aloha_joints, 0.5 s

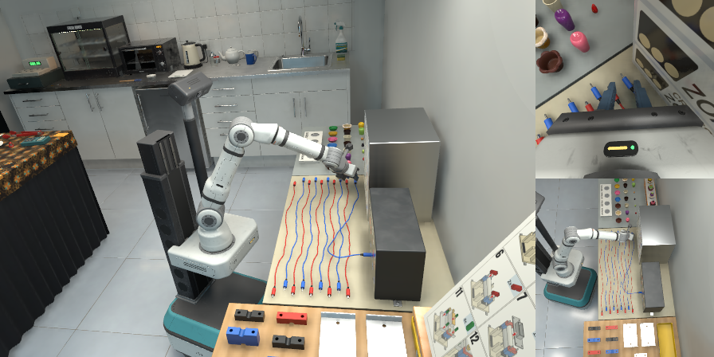R joints -28 22 97 50 41 -82, 562 393 39, 16 66 -73, 97 -24 0, 32. Torso joints 226. Base. Camera 998 -1059 909, -45 75 -49, 88 46 -11
[-0.487, 0.386, 1.698, 0.881, 0.718, -1.429, 0.29, 0.226, 0.000, 0.000, 0.000]

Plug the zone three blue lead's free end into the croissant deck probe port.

[-0.504, 0.422, 1.673, 0.885, 0.686, -1.411, 0.29, 0.226, 0.000, 0.000, 0.000]
